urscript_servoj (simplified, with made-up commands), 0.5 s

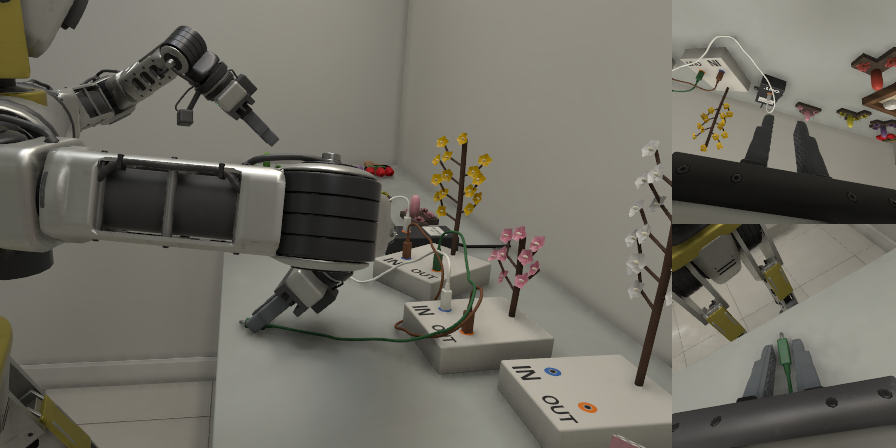R joints 90 30 -108 91 -44 75 -101, 340 -50 16, -60 37 -71, 52 85 0, 21. L joints 89 70 -61 134 -109 88 -121, 433 250 228, 71 -3 -71, 4 100 0, 25. Torso joints 358. Base. Camera 152 -779 385, 36 89 -29, 93 -37 4
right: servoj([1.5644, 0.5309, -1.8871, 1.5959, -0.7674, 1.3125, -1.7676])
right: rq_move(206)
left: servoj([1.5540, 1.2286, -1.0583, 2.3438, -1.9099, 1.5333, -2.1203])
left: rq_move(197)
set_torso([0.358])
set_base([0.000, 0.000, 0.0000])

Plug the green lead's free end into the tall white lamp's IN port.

right: servoj([1.5989, 0.5440, -1.8753, 1.6173, -0.7506, 1.3284, -1.7476])
right: rq_move(255)
left: servoj([1.5518, 1.2307, -1.0591, 2.3468, -1.9119, 1.5313, -2.1188])
set_torso([0.359])
set_base([0.000, 0.000, -0.0001])
